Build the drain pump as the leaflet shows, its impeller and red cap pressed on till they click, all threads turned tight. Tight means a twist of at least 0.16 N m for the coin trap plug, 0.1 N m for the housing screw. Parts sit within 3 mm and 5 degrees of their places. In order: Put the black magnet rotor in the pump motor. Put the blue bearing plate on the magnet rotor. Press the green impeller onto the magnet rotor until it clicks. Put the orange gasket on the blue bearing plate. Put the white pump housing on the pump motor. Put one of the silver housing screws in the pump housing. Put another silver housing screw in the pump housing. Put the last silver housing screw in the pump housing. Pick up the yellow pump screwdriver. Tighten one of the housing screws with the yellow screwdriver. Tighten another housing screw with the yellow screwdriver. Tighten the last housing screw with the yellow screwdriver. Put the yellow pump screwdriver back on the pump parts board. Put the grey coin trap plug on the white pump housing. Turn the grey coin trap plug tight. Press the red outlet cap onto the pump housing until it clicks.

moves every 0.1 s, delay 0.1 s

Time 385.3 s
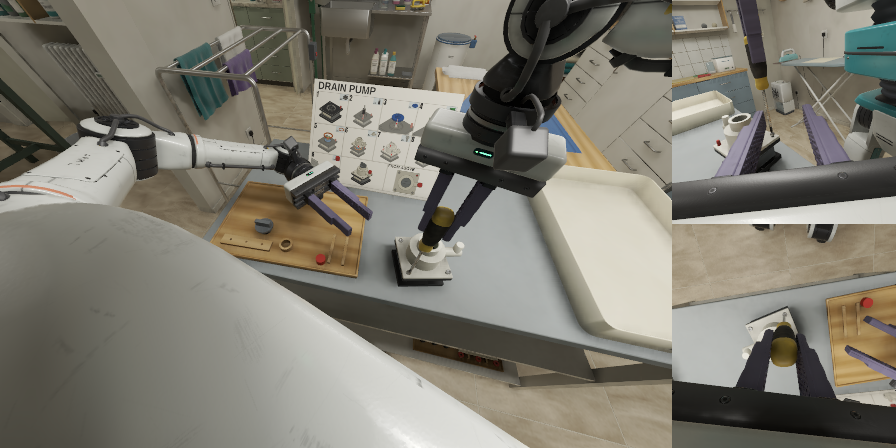C552 R542575304500600500408500540029e591497249 L513591320568505427427500432050e416553327 E532552

R500500501500441500500
R500500501500442500500
R501500501500442500500e504510502
R501500500500441500500
R500500500500441500500
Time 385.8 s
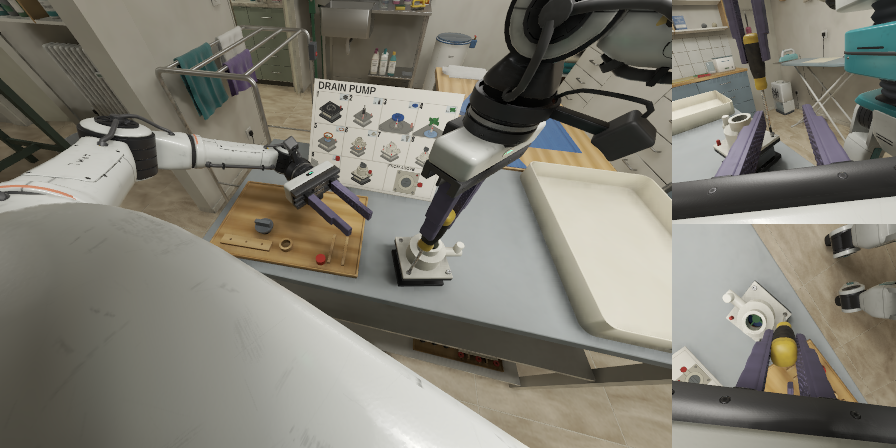C552 R542575305500600500424500435029e595504252 L513591320568505427427500432050e416553327 E532552

R499500501500442500500
R499500501499442500500
R499500500499441500500
R499500500500441500500e501507502
R499500500500442500500
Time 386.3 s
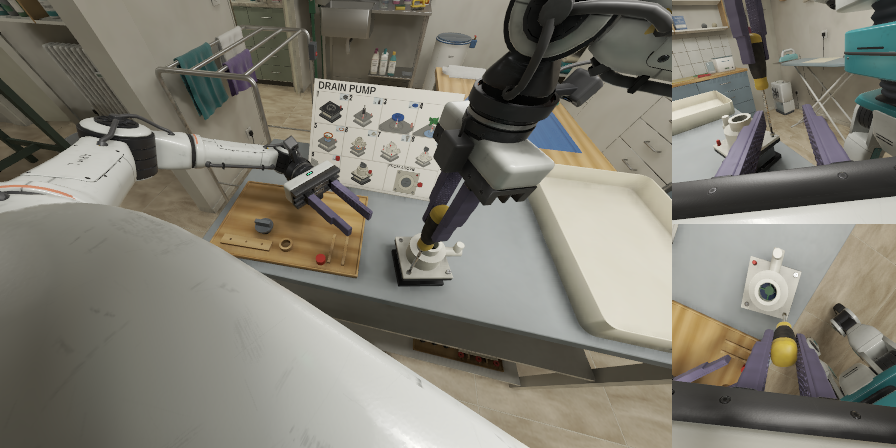C552 R541575305500600500526500403029e596511254 L513591320568505427427500432050e416553327 E532552

R500500500500442500500
R499500500500441500500
R500500500500441500500
R499503500500442500500
R499506500500450500500
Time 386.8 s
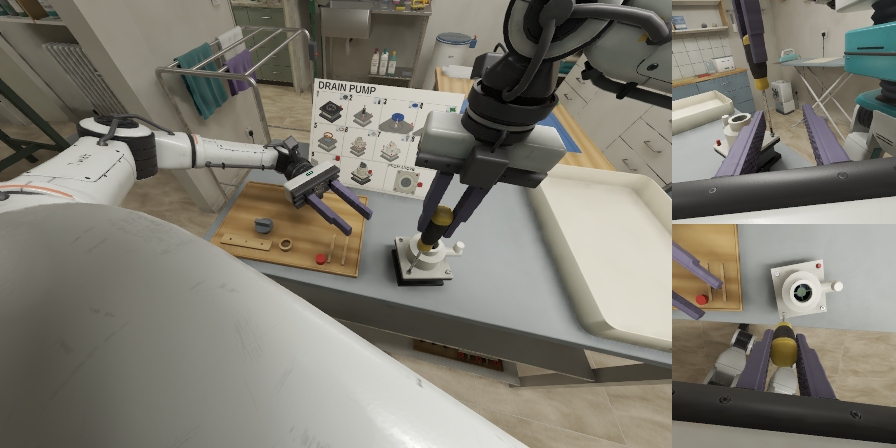C552 R541575305500600500598500481029e597516255 L513591320568505427427500432050e416553327 E532552

R500505500500491500500e500500500
R500504500500535500500
R501503500500555500500
R501503500500559500500
R501503500500560500500
